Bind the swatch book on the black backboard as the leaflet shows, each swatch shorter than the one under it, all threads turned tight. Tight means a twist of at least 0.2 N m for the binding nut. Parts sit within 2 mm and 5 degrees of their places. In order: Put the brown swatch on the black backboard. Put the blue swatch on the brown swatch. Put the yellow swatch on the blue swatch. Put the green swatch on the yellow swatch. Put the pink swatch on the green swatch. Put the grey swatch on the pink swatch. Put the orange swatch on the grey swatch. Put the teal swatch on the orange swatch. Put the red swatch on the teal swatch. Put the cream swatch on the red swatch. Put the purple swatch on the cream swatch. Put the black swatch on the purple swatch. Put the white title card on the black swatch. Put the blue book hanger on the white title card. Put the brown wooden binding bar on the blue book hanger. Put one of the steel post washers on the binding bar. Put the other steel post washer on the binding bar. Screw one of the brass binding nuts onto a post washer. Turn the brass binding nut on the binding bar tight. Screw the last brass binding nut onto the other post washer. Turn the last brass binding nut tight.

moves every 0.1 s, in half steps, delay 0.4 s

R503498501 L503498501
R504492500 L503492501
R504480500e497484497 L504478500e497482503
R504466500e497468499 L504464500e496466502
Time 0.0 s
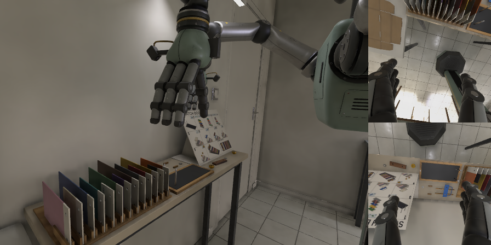C508 R512505451500600501451500413126t500425645i523574647m500574647r477574647e584417474 L500503337499600500549500587126t500576645i523426647m500426647r477426647e552412285

R503460501e495462498 L504460500e494460502
R505470502e495472498 L504470500e493468503
R503484501 L503484501
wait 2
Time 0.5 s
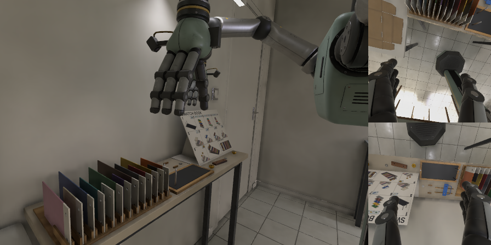C508 R512499450500600501451500413126t500425645i523574647m500574647r477574647e584413474 L500498337499600500549500587126t500576645i523426647m500426647r477426647e552408285

hold
hold
hold
B501505498
B504514495
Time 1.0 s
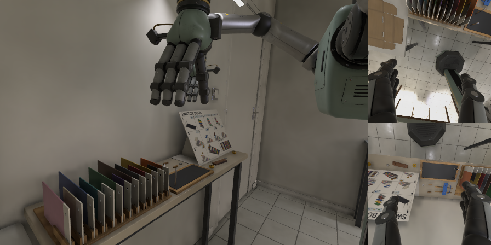C508 R512497451500600501451501413126t500425645i523574647m500574647r477574647e583409474 L500495337500600500549500587126t500576645i523426647m500426647r477426647e552404285

B508524491
B511533487
B513541483
B515549481
B517553479
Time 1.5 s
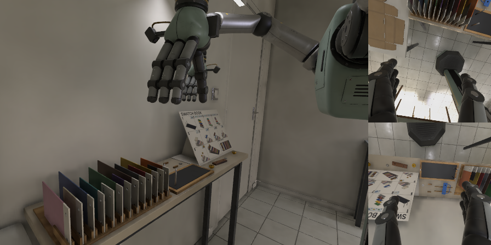C508 R511496450499600500450500413126t500425645i523574647m500574647r477574647e582409472 L498494337499600499549501587126t500576645i523426647m500426647r477426647e549404284

B518555478
B518556477
B517556478
B516552479
B515546482
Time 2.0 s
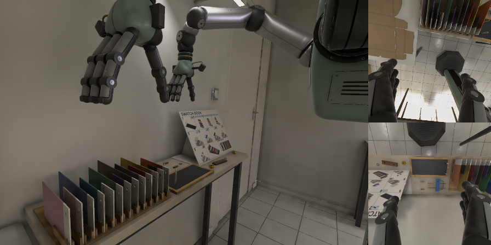C508 R495496440500600501444501417126t500425645i523574647m500574647r477574647e570409459 L474495328500600500555500583126t500576645i523426647m500426647r477426647e525404273

B513541484
B510533487
B507523491
B504513495
hold
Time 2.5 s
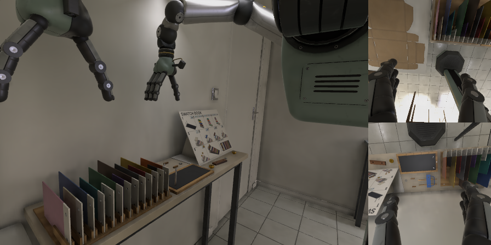C508 R478496431500600501438501422126t500425645i523574647m500574647r477574647e554409444 L448495321500600500562500579126t500576645i523426647m500426647r477426647e494404262

hold
hold
hold
hold
hold
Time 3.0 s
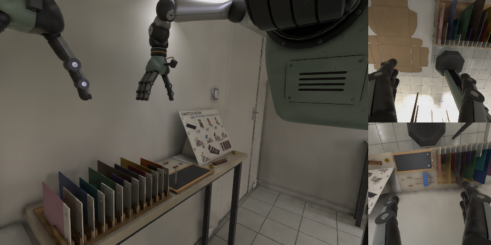C508 R473496428500600501436501423126t500425645i523574647m500574647r477574647e548409439 L440495319500600500564500577126t500576645i523426647m500426647r477426647e482404259

hold
hold
hold
hold
L502500499500498500500
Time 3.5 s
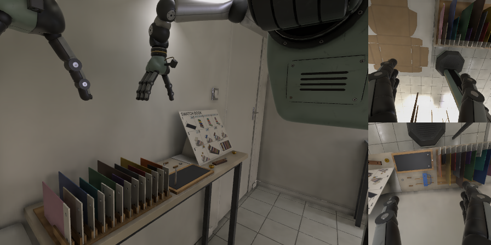C508 R472497428500600501436501423126t500425645i523574647m500574647r477574647e547409438 L440495319500600500563500577126t500576645i523426647m500426647r477426647e482404259

L501500494502492499500
L502500492504488499500
L501500490504482499500
R504498499 L502502489506476498500
L501504487508472497500e504516481
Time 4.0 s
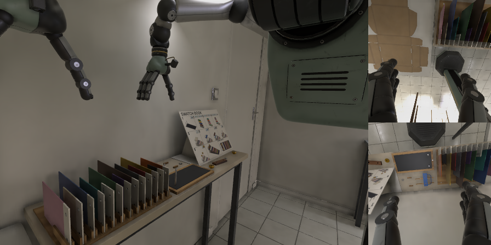C508 R473496428500600501436500423126t500425645i523574647m500574647r477574647e547409438 L440495319500600500563500578126t500576645i523426647m500426647r477426647e482404259

L503506486508468497500
L503508486509464496500
L503512486510460493500
L504516488511456491500
L506518491512454489500
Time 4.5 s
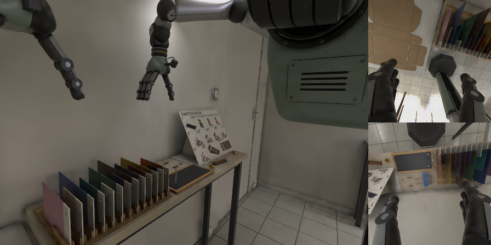C508 R473496428500600501436500423126t500425645i523574647m500574647r477574647e547409438 L440496316501600506544494589126t500576645i523426647m500426647r477426647e483408253

L508522497513452487500
L509524503512450485500
L511526509511450481500e492556477
L513530515512450478500e487564480
L516532523510450476500e484566487
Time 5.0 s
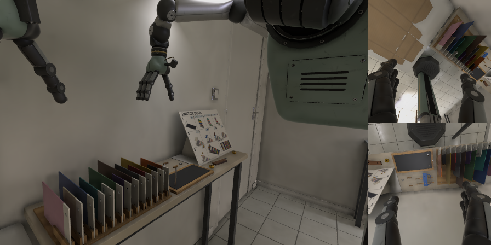C508 R473496428500600501436500423126t500425645i523574647m500574647r477574647e547409438 L440501313505598518504481598126t500576645i523426647m500426647r477426647e485419244

L517530532508450473500e479568490
L520528540507452471500e473572499
L521528549506454469500e470568506
L524526556502456467500e463568513
L525524563499458467500e458562521
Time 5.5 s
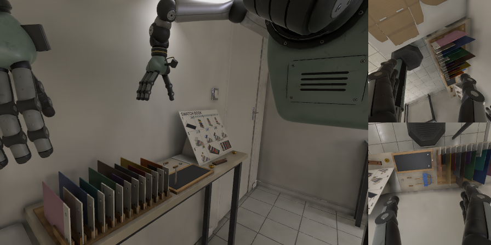C508 R473497428500600501436500423126t500425645i523574647m500574647r477574647e547409438 L443510318512594533453476585126t500576645i523426647m500426647r477426647e483434237

L527518566498462468500e458554531
L529514568495464467500e455548537
L530510569490466468500e452542544
Re496500498 L531506568485466471500e453530551
L531502568482468473500e453520556
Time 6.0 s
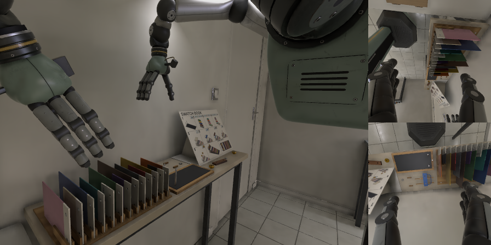C508 R473496428500600501436500423126t500425645i523574647m500574647r477574647e547409438 L448517333523587543418494556126t500576645i523426647m500426647r477426647e475452240

L528500563480470477500e455510559
L527498559477472480500e457502565
L527494554474472483500e458486567
L524494546473472489500e461480565
L520492540473470492500e466476561
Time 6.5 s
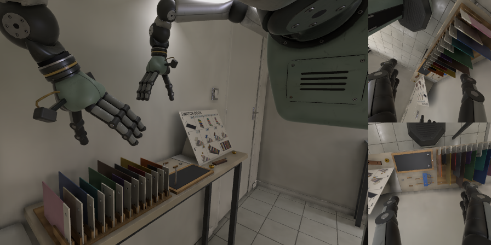C508 R473497428500600501436500423126t500425645i523574647m500574647r477574647e547409438 L456520351534584542407524526126t500576645i523426647m500426647r477426647e463461252

L515492533472470495500e471468561
L509490528471470500500e474458558
L506490523473470503500e482452556
L501488516475468505500e489450551
L498486511475468510500e492448549
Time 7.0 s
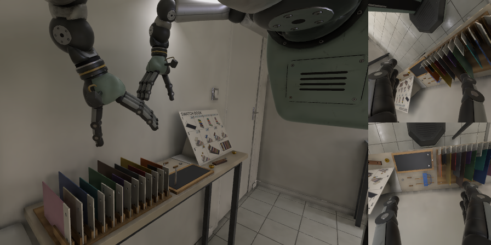C508 R473497428500600501436501423126t500425645i523574647m500574647r477574647e547409438 L461519364535589531408539492126t500576645i523426647m500426647r477426647e452458269

L493486507476470511500e495448547
L489486502479470512500e499452542
L487486499482472512500e502456535
L486484500485474513500e505456533
L484484498487474513500e507458529
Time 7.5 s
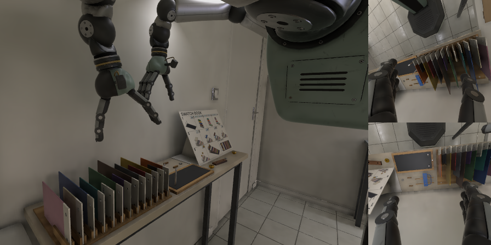C508 R473496428500600501436501423126t500425645i523574647m500574647r477574647e547409438 L461516369523596516414528457126t500576645i523426647m500426647r477426647e448445283

L487484495489476512500e508462523
L488484493491480511500e508466523
L489486495492484510500e508472519
L491488497494486509500e507478517
L493492497496490508500e504484514
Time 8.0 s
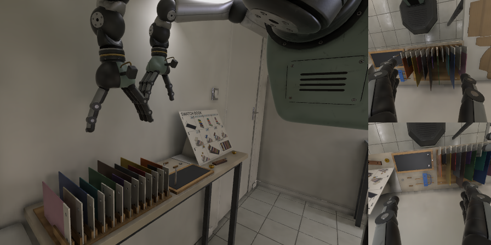C508 R473496428500600501436500423126t500425645i523574647m500574647r477574647e547409438 L456513368509599506427511433126t500576645i523426647m500426647r477426647e449432292

L496492498496492505500e502488511
hold
hold
hold
hold
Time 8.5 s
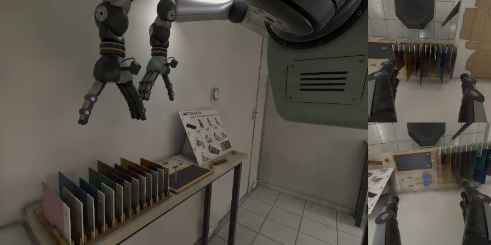C508 R473496428500600501436500423126t500425645i523574647m500574647r477574647e547409438 L452510367501600501436501423126t500576645i523426647m500426647r477426647e451425295

hold
L507496500
hold
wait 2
R507502500500492500500t500502500i500498500m500498500r500498500 L504502507t500497500i500503500m500503500r500503500
R511504498500484500500t500506500i500494500m500494500r500494500 L504506514501500502500t500494500i500506500m500506500r500506500e502492518
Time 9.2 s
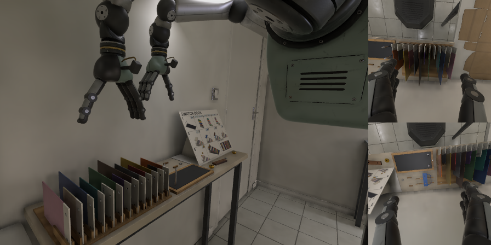C508 R473496428500600501436500423126t500425645i523574647m500574647r477574647e547409438 L452510367501600500437500422126t500576645i523426647m500426647r477426647e452424295

R515506497500474500500t500509500i500491500m500491500r500491500 L505512518t500491500i500509500m500509500r500509500e501492523
R519508499500466500500t500508500i500496500m500496500r500496500 L507518522t500490500i500510500m500510500r500510500
R521510498500462500500t500506502i500498501m500498501r500498501 L506524520t500490500i500510500m500510500r500510500
R519512497498462501500t500497500i500500499m500500499r500500499 L503528519t500492500i500511500m500511500r500511500
R519518497498462501500t500499499i500496499m500496499r500496499 L503530515t500493500i500511500m500511500r500511500
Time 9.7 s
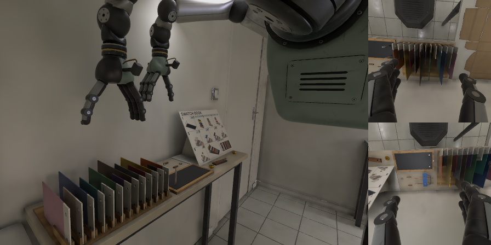C508 R473497428500600501443501418123t500428645i523569647m500569647r477569647e548409438 L453511369500600500437500422123t500572645i523431647m500431647r477431647e452423297

R519524497500462500500t500501498i500497499m500497499r500497499 L503530512t500494500i500511500m500511500r500511500
R521528495500462500500t500504499i500497500m500497500r500497500 L505528511t500494500i500511500m500511500r500511500
R521532495500462500500t500503501i500498501m500498501r500498501 L505530511t500493500i500511500m500511500r500511500
R519534497500464500500t500512502i500492501m500492501r500492501 L505530511t500492499i500511500m500511500r500511500
R521538498500464500500t500501500i500499500m500499500r500499500e499506506 L505530511t500491499i500512500m500512500r500512500
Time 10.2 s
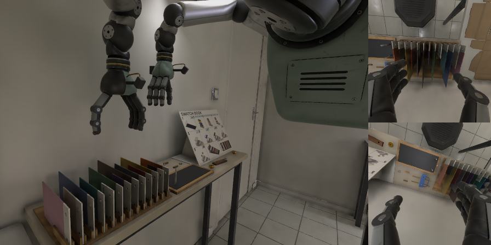C508 R478502427500600500475500403114t500432646i523564647m500564647r477564647e551408441 L453519374500600500437500422095t500559646i523447647m500447647r477447647e450426303

R519544497498462501500t500505500i500498500m500498500r500498500e496510505 L504530509t500490500i500512500m500512500r500512500
R519550497498462501500t500496498i500504499m500504499r500504499 L506532508t500490500i500512500m500512500r500512500
R519554497500462500500t500497499 L504532509t500490500i500512500m500512500r500512500
R519554497500462500500 L503530508t500490500i500512500m500512500r500512500e498510523
R521558495498462501500i500501500m500501500r500501500 L503524505t500490500i500512500m500512500r500512500e500506517
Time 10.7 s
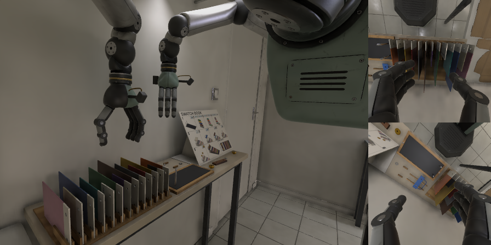C508 R483512426500600500511500401101t500440646i523559647m500559647r477559647e551409443 L453527377500600500437500422069t500550645i523463647m500463647r477463647e449430308

R521564495498462501500e486534514 L503516505t500489500i500506500m500506500r500506500e499510513
R519568497501464502500e482548519 L504508502t500488500i500505500m500505500r500505500
R519574497501462502500e481560525 Lt500487500
R519578497498462501500e483570528 Lt500487500
R518576498498464501500e486570526 Lt500497499i500503499m500503499r500503499
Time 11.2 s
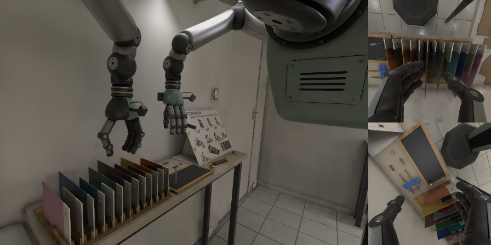C508 R487527425500600500546500411107t500437645i523562646m500562646r477562646e549413445 L454536379500600500437500422039t500536645i523480647m500480647r477480647e448433312

R515562497500472500500e486556514 Lt500491497i500506498m500506498r500506498
R512540497501480502500 Lt500497500i500500499m500500499r500500499
R508520497 Lt500496499i500501500m500501500r500501500
Lt500491497i500503499m500503499r500503499
R503498501500500500500 Lt500499501i500498501m500498501r500498501
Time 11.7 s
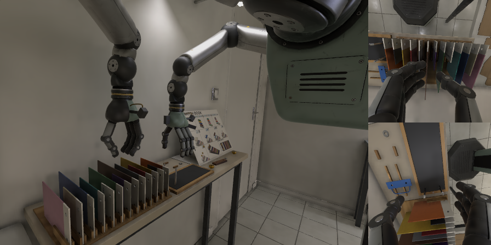C508 R491548424500600499573499432108t500437645i523562647m500562647r477562647e545429452 L454536379500600500437500422021t500523645i523484647m500484647r477484647e448434312

hold
Lt500503502
hold
R504498499
R504496499
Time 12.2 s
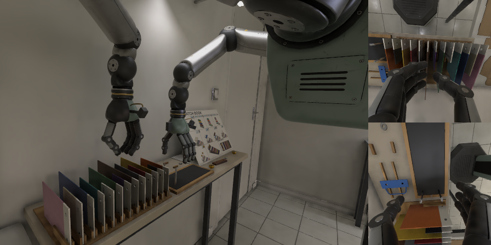C508 R492552424500600500578500437108t500437645i523562647m500562647r477562647e544433453 L454536379500600500437500422012t500516644i523486646m500486646r477486646e448434312

hold
hold
hold
hold
hold
hold
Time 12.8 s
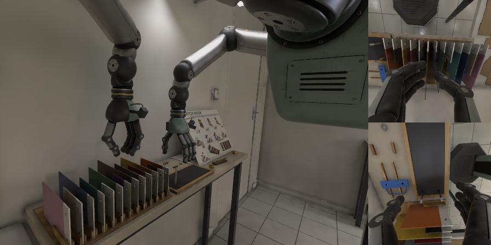C508 R492552424500600500578500437108t500437645i523562647m500562647r477562647e544433453 L454536379500600500437500422017t500518645i523484647m500484647r477484647e448434312

R504508499 L487504513
R504518499e494530506 L470514530
R504532502e497542514 L450526551
R505540504e494542509 L433532565
R504536502 L427534571501498502500
R504524499 L429534567501498502500
R504510499 L444526550
L461516536
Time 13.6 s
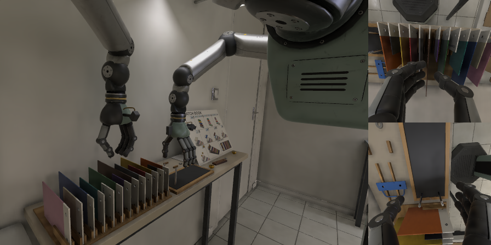C508 R493557424500600500578500437108t500437645i523562647m500562647r477562647e544438454 L445541387500600500437500422017t500518645i523484647m500484647r477484647e448436318

L482506519
hold
hold
hold
hold
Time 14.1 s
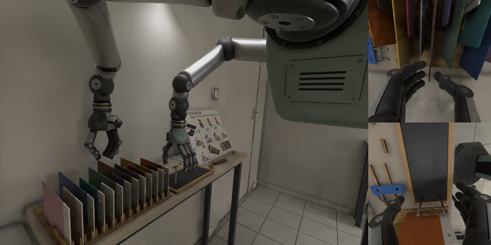C508 R493562425500600500578500437108t500437645i523562647m500562647r477562647e543442455 L429548402500600500438500422017t500518645i523484647m500484647r477484647e451444336

hold
L502498499
L501498497
hold
hold
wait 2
